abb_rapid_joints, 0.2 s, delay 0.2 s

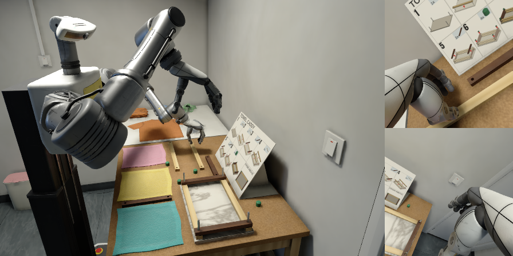R joints 73 78 -28 118 -96 100 -126, 499 -258 516, 0 0 -100, 100 0 0, 104, tips 9 -10 133, 25 112 135, 7 113 135, -11 113 131. L joints 26 80 -66 124 15 -53 88, 524 385 91, 0 -1 -100, -99 -13 0, 32, tips 15 -27 134, 25 -75 135, 7 -75 135, -11 -76 131. Torso joints 784. Base. Camera 465 -1010 771, 3 92 -39, 100 -4 -2
T_ROB_R: MoveAbsJ [73.3,78.3,-27.9,117.8,-96.1,100.5,-126.4], vmax, fine, tool0;
T_ROB_R: g_MoveTo 103.7;
T_ROB_R: Set_thumb [8.8,-10.0,133.1];
T_ROB_R: Set_index [24.9,112.2,134.9];
T_ROB_R: Set_middle [6.5,112.7,135.3];
T_ROB_R: Set_ring [-11.4,113.1,131.4];
T_ROB_L: MoveAbsJ [26.4,79.9,-65.9,124.0,15.3,-52.7,88.0], vmax, fine, tool0;
T_ROB_L: g_MoveTo 32.0;
T_ROB_L: Set_thumb [14.6,-26.6,134.4];
T_ROB_L: Set_index [25.0,-74.7,135.0];
T_ROB_L: Set_middle [6.5,-74.9,135.2];
T_ROB_L: Set_ring [-10.9,-75.6,131.1];
Set_torso [784.4];
Set_base [0.0,0.0,0.0];

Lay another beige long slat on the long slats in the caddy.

T_ROB_R: MoveAbsJ [73.2,78.3,-27.9,117.9,-96.1,100.5,-126.4], vmax, fine, tool0;
T_ROB_L: MoveAbsJ [23.8,75.2,-67.7,117.7,9.3,-49.7,89.7], vmax, fine, tool0;
T_ROB_L: Set_thumb [14.7,-26.4,134.4];
